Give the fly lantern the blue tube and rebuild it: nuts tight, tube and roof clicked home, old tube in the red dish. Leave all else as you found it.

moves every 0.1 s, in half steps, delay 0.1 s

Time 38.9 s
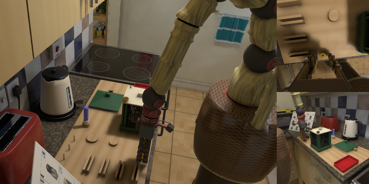C534 R529698437500600500527500596040e568532453

R507396531499586498500
R508394540499592498500
R505392547499596498500
R505392547502596499500
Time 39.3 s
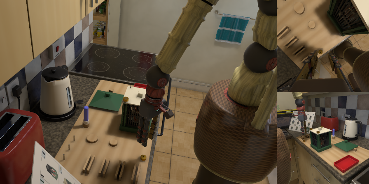C534 R530678443500600499576501565040e580518461

R505394550502598499500
R509402558500600497500
R513422575499602498500
R514448592502604499500
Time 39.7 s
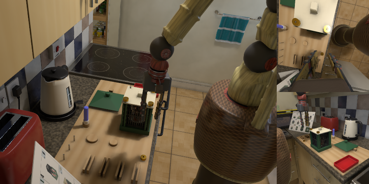C534 R531657453500600499600500500040e595506471

R515478607502602499500
R516498614502600499500
R519508617502596499500
R519508617502594499500
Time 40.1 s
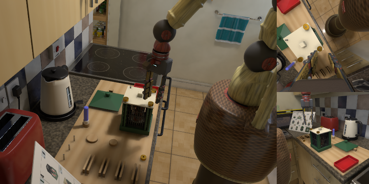C534 R534651474500600499574500433040e602502479

R518506612502590499500
R517506603502584499500
R515506581503566500500
R510504556503546500500
